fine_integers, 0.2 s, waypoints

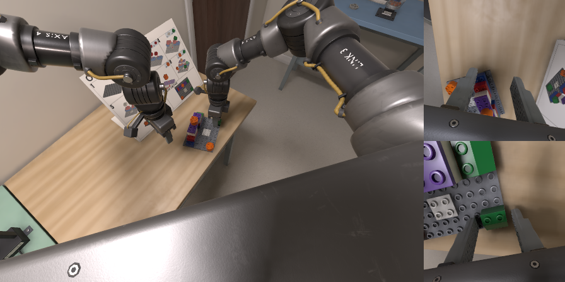R 544 -161 32, 0 0 -100, 86 -50 0, 46. L 448 51 161, 0 1 -100, 87 50 0, 46. Camera 112 -17 682, 46 -13 -88, -27 -96 0
54448,-16139,3170,27213,15636,-26,4630,44785,5136,16055,-15716,-27149,-68,4636

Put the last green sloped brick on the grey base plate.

53744,-16878,6350,27217,15640,-30,4630,44812,5108,16011,-15714,-27142,-66,4636
